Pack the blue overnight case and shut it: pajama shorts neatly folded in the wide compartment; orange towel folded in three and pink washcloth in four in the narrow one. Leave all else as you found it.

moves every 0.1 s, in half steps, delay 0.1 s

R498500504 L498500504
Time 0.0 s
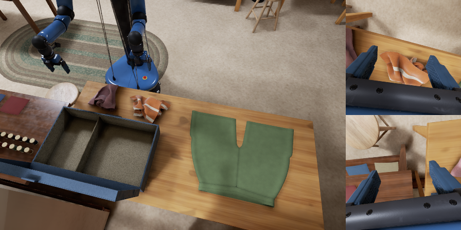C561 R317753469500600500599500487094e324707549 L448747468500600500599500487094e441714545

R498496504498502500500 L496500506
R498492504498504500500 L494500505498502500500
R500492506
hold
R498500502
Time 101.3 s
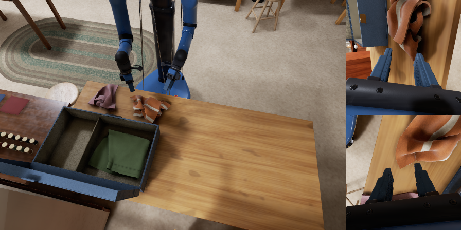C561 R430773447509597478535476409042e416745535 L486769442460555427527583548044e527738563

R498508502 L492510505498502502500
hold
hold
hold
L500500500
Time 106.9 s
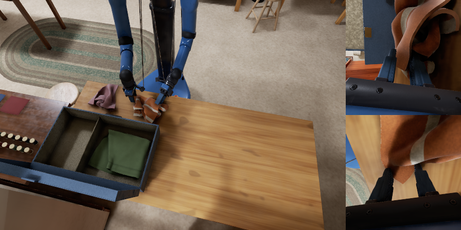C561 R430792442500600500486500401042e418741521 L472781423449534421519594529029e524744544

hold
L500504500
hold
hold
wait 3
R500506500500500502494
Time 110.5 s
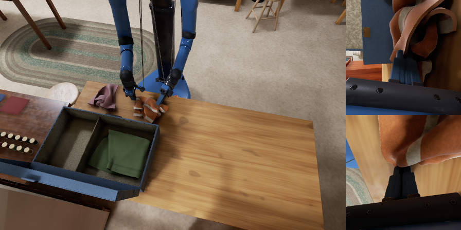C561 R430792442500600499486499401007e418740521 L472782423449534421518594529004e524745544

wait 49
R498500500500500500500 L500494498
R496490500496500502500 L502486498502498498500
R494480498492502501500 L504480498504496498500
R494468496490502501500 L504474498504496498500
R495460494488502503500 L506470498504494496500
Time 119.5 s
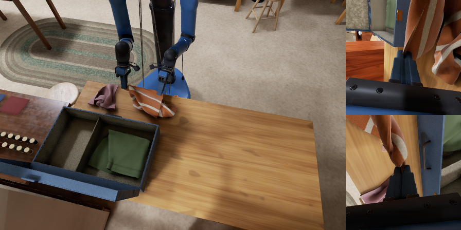C561 R425747432491589455482454413005e419738525 L477746418471553420518585550003e522742535

R500450500e500458496 L500450500e498460496
R500458502e500460500 L500456500e498460498
R498460500e500460502 L500460500e500460500
R500458500e500460502 L500460500e500460500
R500458500e500460500 L500458500e500460498
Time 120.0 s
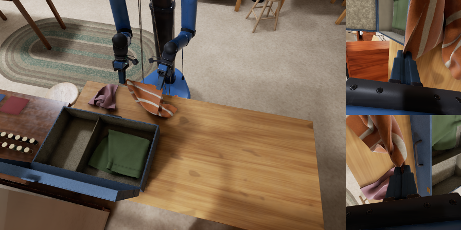C561 R425734432491589455482454413005e419726524 L477733418471553420518585550003e522730535

R500458500e500460500 L500458500e500460498
R500460500e500460502 L500460500e500460500
R500462500e500460504 L500462500e500460500
R500458502e500460502 L500458502e500460500
R500458502e500460502 L500458502e500460500
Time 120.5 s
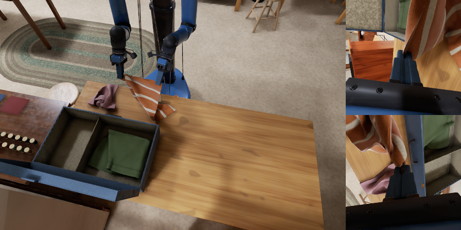C561 R425723432491589455482454413005e419715524 L477722418471553420518585550003e522719534

R500460500e500460502 L500460500e500460500
R500460500e500460502 L500460500e500460500
R500458500e500460502 L502460500e500460500
R500462500e500460502 L502462500e500460502
R500470500e499462508 L500470500e502460504
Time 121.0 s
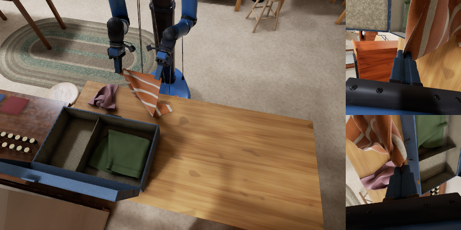C561 R425712432491589455482454413005e419704524 L477711418471553420518585550003e522708535

R500482500e499472508 L500482500e502470504
hold
hold
hold
L500498500
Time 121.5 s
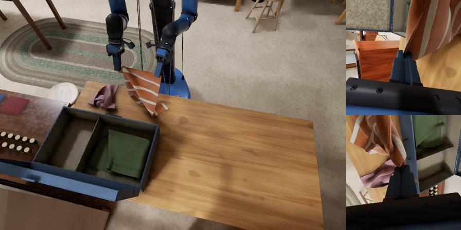C561 R425708432491589455482454413005e419698525 L477707418471553420518585550003e522702535

hold
hold
R498490498496500502500 L500490498
R494480496492502501500 L500482494500498500500
R493472491488502503500 L501474488498496500500
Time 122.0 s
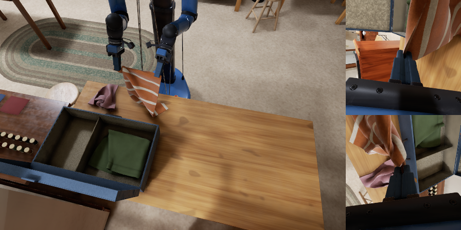C561 R425707431490588454482453413005e419698525 L477706418471553420518585550003e522702535

R491466487486502503500 L501468486498496500500
R489460483484502505500 L501460482498496500500
R488454481480502504500 L502456480496494502500
R487452483480502504500 L502454480496494502500
R487450483480502504500 L502454480498494500500
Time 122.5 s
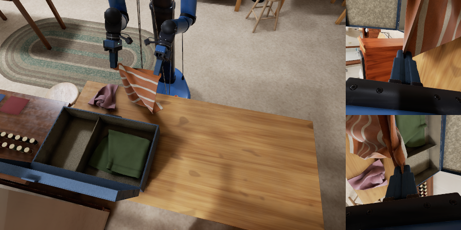C561 R423697427487581443482441421005e419698524 L478697414474551418516586548003e519703528

R487452483479502506500 L504454478498494500500
R485452483481502507500 L504454478496494500500
R485456485484504505500 L506458480496492500500
R487462487484504505500 L505464482
R487470491488502505500 L507472487498494500500
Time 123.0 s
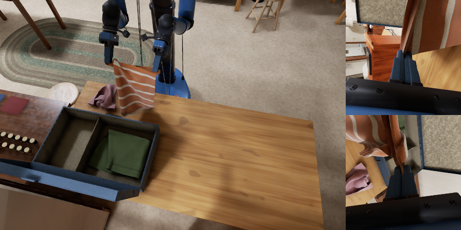C561 R420685423484569430484428433005e419697522 L477685408477548416513588547003e515702519

R488478495492502503500 L507480491
R490488499494504504500 L506488495498496500500
hold
R492498501500502502500
hold
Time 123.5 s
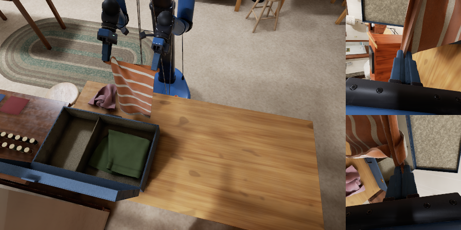C561 R419680421482564425485423438005e419697522 L477680406478547415512588546003e514702515

hold
hold
hold
hold
hold
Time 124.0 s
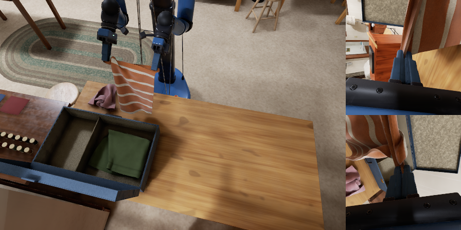C561 R419680421483564425485423438005e419697522 L477680406478547415512588546003e514702515

hold
hold
hold
hold
hold
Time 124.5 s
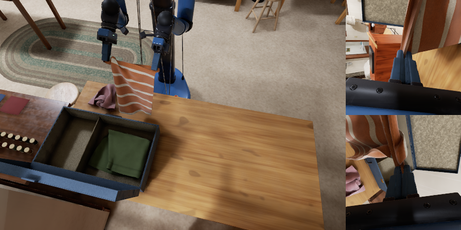C561 R419680421483564425485423438005e419697522 L477680406478547415512588546003e514702515

hold
hold
hold
hold
hold
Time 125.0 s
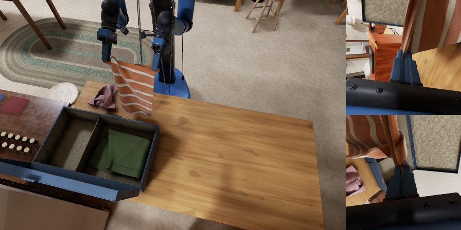C561 R419680421483564425485423438005e419697522 L477680406478547415512588546003e514702515

hold
hold
hold
hold
hold
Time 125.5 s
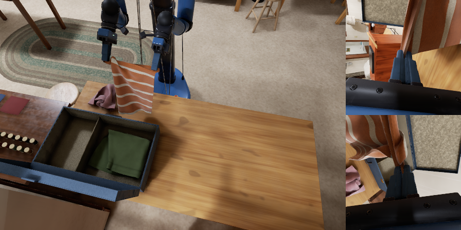C561 R419680421483564425485423438005e419697522 L477680406478547415512588546003e514702515

hold
hold
hold
hold
hold
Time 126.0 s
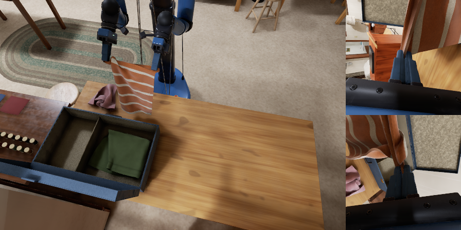C561 R419680421483564425485423438005e419697522 L477680406478547415512588546003e514702515

hold
hold
hold
hold
hold
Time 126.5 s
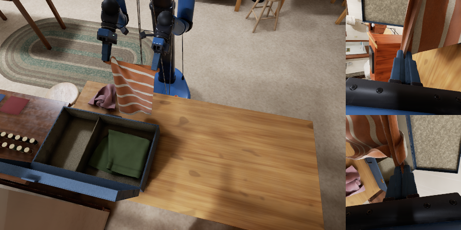C561 R419680421483564425485423438005e419697522 L477680406478547415512588546003e514702515

hold
hold
hold
hold
hold
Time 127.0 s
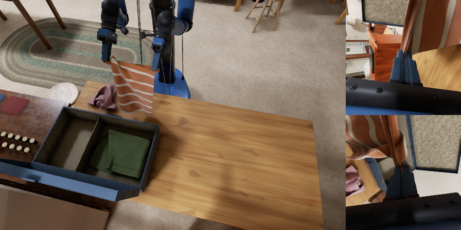C561 R419680421483564425485423438005e419697522 L477680406478547415512588546003e514702515

hold
hold
hold
hold
hold
